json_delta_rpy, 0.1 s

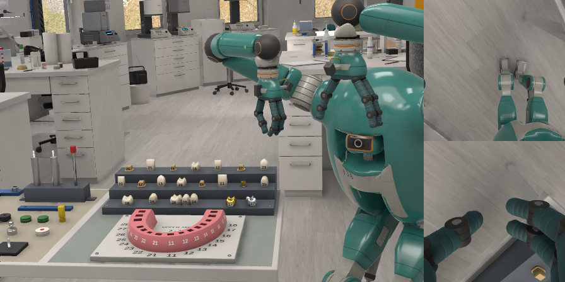R 369 -157 147, 0 -1 -100, 17 98 -1, 21, tips 0 -19 145, 12 19 146, -12 19 146. L 499 198 242, 0 0 -100, 0 -100 0, 126, tips 0 75 145, 12 -74 147, -12 -74 147. Base. Camera 1648 994 510, -66 -72 -22, -73 68 -4

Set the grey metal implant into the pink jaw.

{"right": {"grip": 0.16}, "base": {"forward": 5.8, "left": -17.2, "turn_left": 2.7}}
